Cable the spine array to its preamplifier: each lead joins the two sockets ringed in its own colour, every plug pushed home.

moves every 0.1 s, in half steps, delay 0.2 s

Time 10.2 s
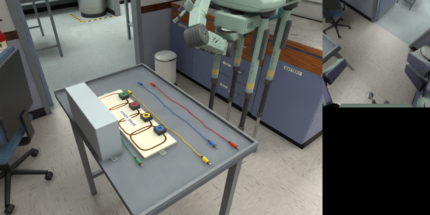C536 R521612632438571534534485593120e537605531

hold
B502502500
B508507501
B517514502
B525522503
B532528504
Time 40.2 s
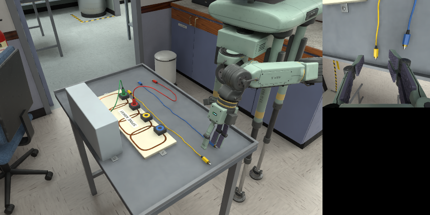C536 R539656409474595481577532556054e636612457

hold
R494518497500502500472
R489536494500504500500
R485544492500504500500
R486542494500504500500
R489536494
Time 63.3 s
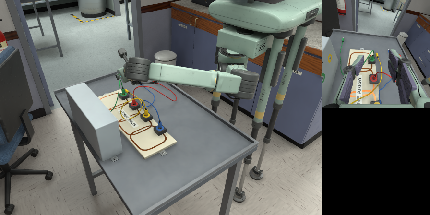C536 R458620476473549583587477543054e562612437

R415524564478508493500
R415528564475506496500
R416530562472504499500
R416536559469500498500e412498576
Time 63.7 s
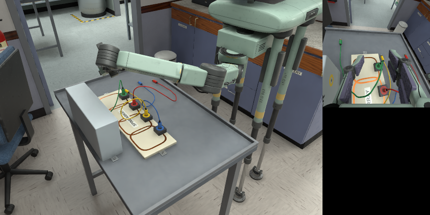C536 R440624490484561578589476538054e537611447

R418540555465496500500
R422542551463494501500
R430540544460492504500
R438540539462488505500
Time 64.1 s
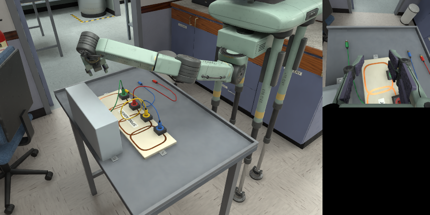C536 R423632502487577563590482541054e518610463

R445540531462486505500e467498559
R451538526462486505500
R456538523463486504500
R461536519464486505500
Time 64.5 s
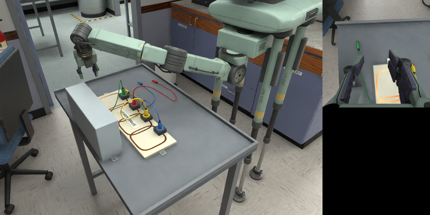C536 R410640511483591539587495550054e507608479

R465534515466484507500
R468534515463484507500
R471534513463484507500
R475532511464484505500
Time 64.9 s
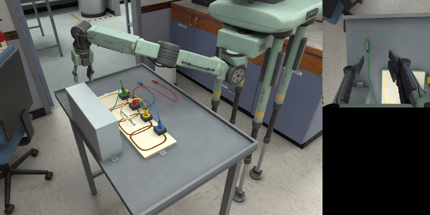C536 R401648516478597512581511558054e502608492

R480530507469484504500
R483524508474486504500
R490514504484490503500
hold
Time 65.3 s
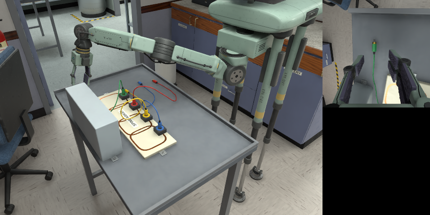C536 R396654518475596485573529562054e498609504

hold
R500500500
hold
hold
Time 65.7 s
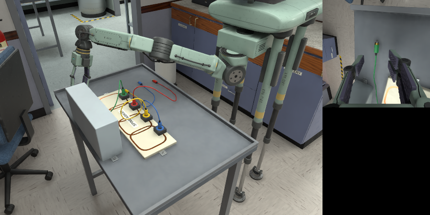C536 R395656519474594478570534563054e496610508

hold
R500500503
hold
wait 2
R495518494500504500472
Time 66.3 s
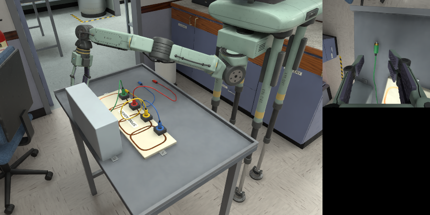C536 R395656519474594478570534563054e496610508

R491536490500508500500
R488544487499510499500
R488542489499508501500
R489538491499506501500
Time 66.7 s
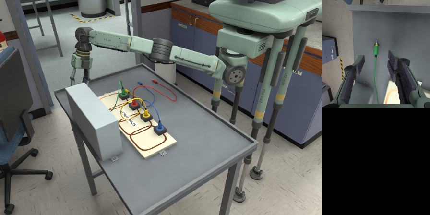C536 R394660518474594478572534561049e496612506

R492530491500502500488
R493522495
R494516497
R496508498
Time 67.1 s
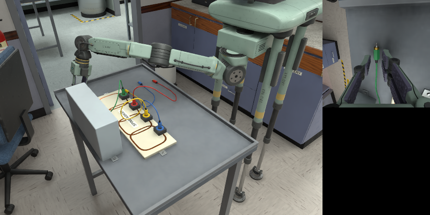C536 R391668516473594479574534557023e495616505

hold
R499506499
R499506499500500500479
hold
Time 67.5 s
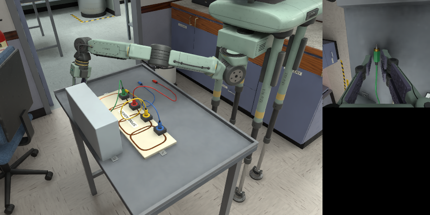C536 R391669516473594479574534557021e494617505

hold
hold
hold
hold
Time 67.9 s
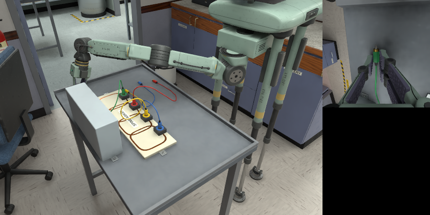C536 R391669516473594479575534557013e494617505

hold
hold
hold
hold
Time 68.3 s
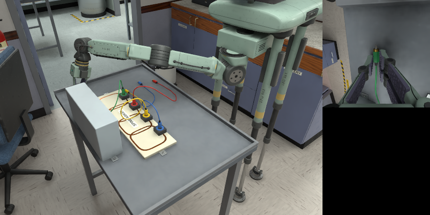C536 R391669516473594479575534557012e494617505

R503484497503500503500
R509464495507498507500
R523448490516492512500
R539446484525486515500e549452399
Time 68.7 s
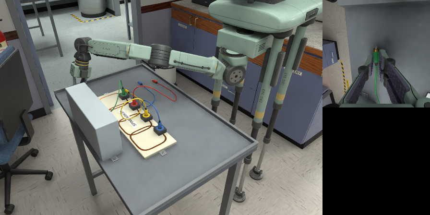C536 R391668515471594480574535558012e495616504

R551448476528482513500e555468388
R560448471531480510500e558484388
R563454468529476506500e556498401
R564458461527474503500e551510411
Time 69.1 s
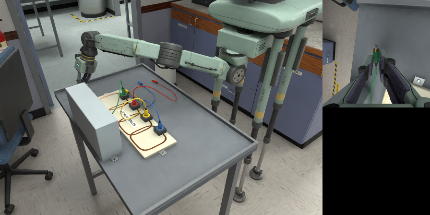C536 R400656511463593492563531571012e504607485

R563464459524472500500e547522420
R563470457523470498500e545530427
R560476456521468497500e541530438
R559478455520466495500
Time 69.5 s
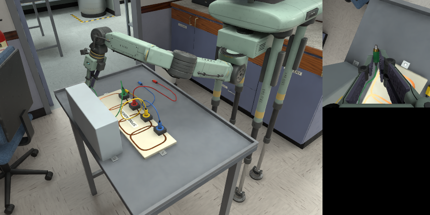C536 R413648504461592502547518586012e516608466

R556482455517466495500
R553486455514464495500
R548492454512464495500e537512467
R543496456509464495500e531520469
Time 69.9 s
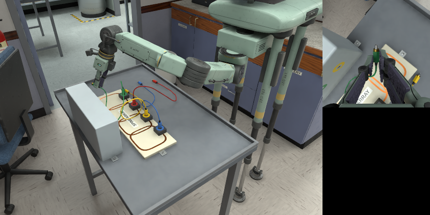C536 R426643494461592505525505597012e527611454

R541500455507464496500
R539500457507462496500
R535502458504462496500
R529506458502462496500
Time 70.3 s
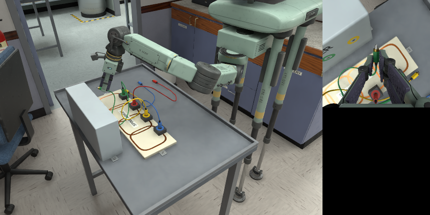C536 R435643485463593501498498600012e535613448

R526510457500464497500
R523512457499464499500e516506488
R519514459499462499500e508518488
R516516461496462498500e502512493
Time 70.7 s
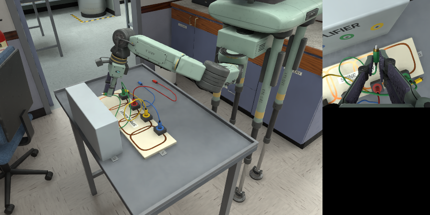C536 R441644476465593493471497596012e542610445

R512516465494466500500
R507512472494472500500
R504508483497484500500
R502504493499494499500
